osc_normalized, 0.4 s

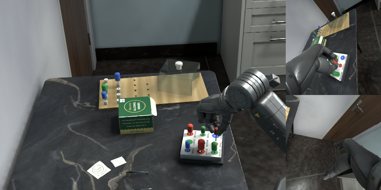R 565 -148 236, 0 0 -100, 100 0 0, 96, tips 15 -12 123, 21 106 124, 4 106 125, -13 107 122, -28 104 102. L 359 441 77, 4 -3 -100, -86 50 -5, 2, tips 15 -37 124, 25 -54 126, 7 -54 125, -10 -43 56, -22 -42 51. Camera 63 1330 796, 42 -73 -55, -88 -47 -5

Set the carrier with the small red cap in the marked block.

[0.000, 0.001, 0.000, 0.000, 0.000, 0.000, -1.00, 0.000, 0.000, 0.000, 0.000, 0.000, 0.000, 0.000, 0.000, 0.000, 0.000, 0.000, 0.000, 0.000, 0.000, 0.000, 0.001, 0.006, -0.014, 0.000, 0.000, 0.000, 1.00, -0.001, 0.025, 0.008, 0.000, -0.011, 0.004, -0.004, -0.010, 0.007, 0.000, 0.000, 0.000, 0.000, 0.000, 0.000]
